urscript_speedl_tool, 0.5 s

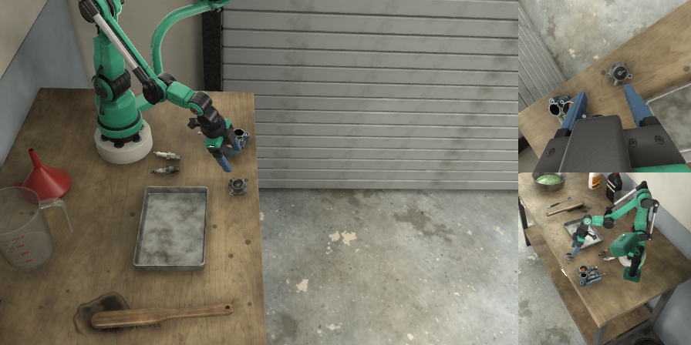R -21 762 756, 38 92 5, -30 17 -94, 55. Camera 852, 4 73 68, 100 -6 0

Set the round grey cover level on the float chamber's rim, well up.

speedl(in_tool([0.007, 0.057, 0.036, 0.01, 0.04, 0.13]), a=5)
rq_move(70)
